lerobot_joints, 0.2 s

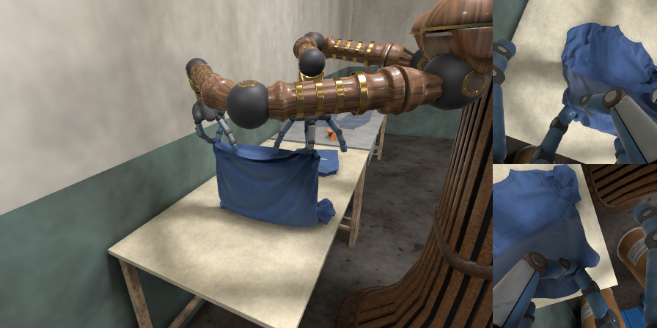R joints 12 101 -92 122 99 -83 -1, 431 108 1156, 0 0 -100, -33 94 0, 0, tips 0 -10 175, 116 0 177, 1 9 173, -116 0 177. L joints 30 86 -80 76 93 -89 115, 811 105 1155, 0 -24 -97, -35 -91 22, 0, tips 0 10 175, 116 0 176, 0 -9 173, -115 0 177. Torso joints 423. Base. Camera 219 1002 1492, 42 -82 -39, -90 -43 -6
{"right_j1.pos": 12.4, "right_j2.pos": 101.4, "right_j3.pos": -91.7, "right_j4.pos": 122.0, "right_j5.pos": 98.7, "right_j6.pos": -82.8, "right_j7.pos": -0.7, "right_grip.pos": 0, "right_thumb_x.pos": 0.0, "right_thumb_y.pos": -10.5, "right_thumb_z.pos": 174.7, "right_index_x.pos": 115.9, "right_index_y.pos": -0.1, "right_index_z.pos": 176.6, "right_middle_x.pos": 0.8, "right_middle_y.pos": 8.6, "right_middle_z.pos": 173.2, "right_ring_x.pos": -115.6, "right_ring_y.pos": -0.1, "right_ring_z.pos": 177.1, "left_j1.pos": 30.2, "left_j2.pos": 85.6, "left_j3.pos": -79.5, "left_j4.pos": 76.1, "left_j5.pos": 92.6, "left_j6.pos": -89.3, "left_j7.pos": 115.3, "left_grip.pos": 0, "left_thumb_x.pos": 0.0, "left_thumb_y.pos": 10.4, "left_thumb_z.pos": 174.8, "left_index_x.pos": 116.0, "left_index_y.pos": 0.0, "left_index_z.pos": 176.5, "left_middle_x.pos": 0.5, "left_middle_y.pos": -9.0, "left_middle_z.pos": 173.4, "left_ring_x.pos": -115.0, "left_ring_y.pos": 0.1, "left_ring_z.pos": 176.9, "t1.pos": 422.9, "forward.pos": 0.0, "left.pos": 0.0, "turn_left.pos": 0.0}

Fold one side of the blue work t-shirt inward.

{"right_j1.pos": 10.0, "right_j2.pos": 100.3, "right_j3.pos": -93.5, "right_j4.pos": 120.3, "right_j5.pos": 96.9, "right_j6.pos": -81.8, "right_j7.pos": 0.0, "right_grip.pos": 0, "right_thumb_x.pos": 0.0, "right_thumb_y.pos": 6.6, "right_thumb_z.pos": 162.7, "right_index_x.pos": 116.3, "right_index_y.pos": -0.1, "right_index_z.pos": 176.2, "right_middle_x.pos": 0.1, "right_middle_y.pos": -15.3, "right_middle_z.pos": 155.1, "right_ring_x.pos": -115.2, "right_ring_y.pos": -0.1, "right_ring_z.pos": 177.5, "left_j1.pos": 31.2, "left_j2.pos": 85.0, "left_j3.pos": -80.6, "left_j4.pos": 76.5, "left_j5.pos": 91.3, "left_j6.pos": -89.3, "left_j7.pos": 114.5, "left_grip.pos": 0, "left_thumb_x.pos": 0.0, "left_thumb_y.pos": -7.3, "left_thumb_z.pos": 162.7, "left_index_x.pos": 115.9, "left_index_y.pos": 0.0, "left_index_z.pos": 176.2, "left_middle_x.pos": -0.1, "left_middle_y.pos": 14.9, "left_middle_z.pos": 155.1, "left_ring_x.pos": -116.0, "left_ring_y.pos": 0.0, "left_ring_z.pos": 176.9, "t1.pos": 422.8, "forward.pos": 0.0, "left.pos": 0.0, "turn_left.pos": 0.0}
